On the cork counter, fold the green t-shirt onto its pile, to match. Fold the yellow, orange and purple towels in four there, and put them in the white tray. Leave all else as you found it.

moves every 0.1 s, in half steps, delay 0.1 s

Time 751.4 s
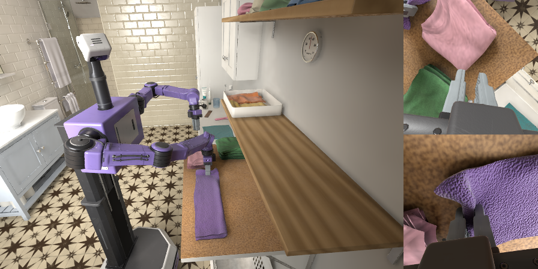C528 R501691491501600492502492400013e452617431 L485650550506597476445523580017e408596602

R499422472507500502500e523464436
R500422465504500502504e517466439
R499424460504500502500e515468438
R500428455504500502500e512464435
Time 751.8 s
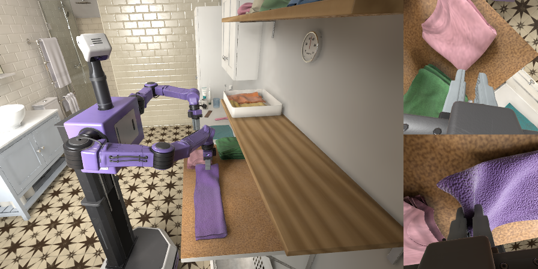C528 R501676485500600497502497400011e457609416 L485650549506597476445523580017e408596602

R500432449e508466434
R500436443504500502500e506466435
R502438439e501472435
R501442435504502502500e498476432
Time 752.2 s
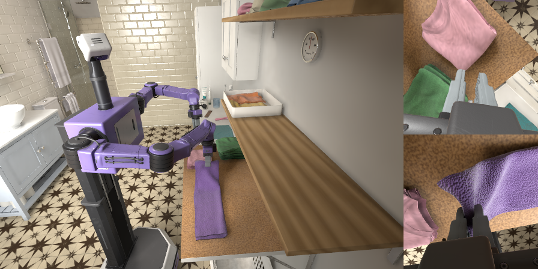C528 R502665476500600499502499400011e458604404 L485650550506597476445523580017e408596602

R499446431504500502500
R501452426508500500500
R500456422514500501500
R500462419518500502500e472500406
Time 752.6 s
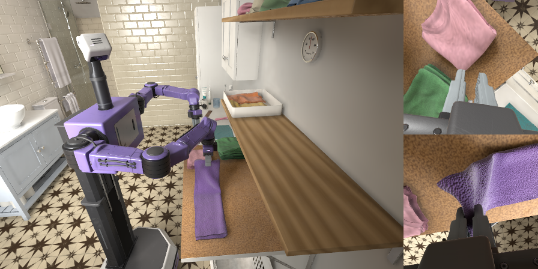C528 R502657465500600503502503400011e457601394 L485650550506597476445523580017e408596602

R499468415521500503500e465510405 Le500500500
R500474414521500503500e458514406
R500482411520500501504e454514410
R500490414520500501500e453520421
